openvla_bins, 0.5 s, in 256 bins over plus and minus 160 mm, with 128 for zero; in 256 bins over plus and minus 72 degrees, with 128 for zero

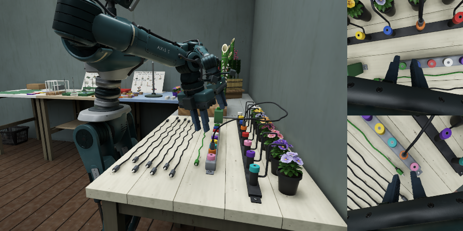R 91 38 683, 24 92 31, 71 5 -70, 23. L 231 -48 989, 37 90 23, -54 41 -74, 23. Base. Camera 322, 0 -97 -22

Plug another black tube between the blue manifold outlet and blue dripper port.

103 136 127 94 110 147 54 103 131 173 167 154 157 54 128 128 128
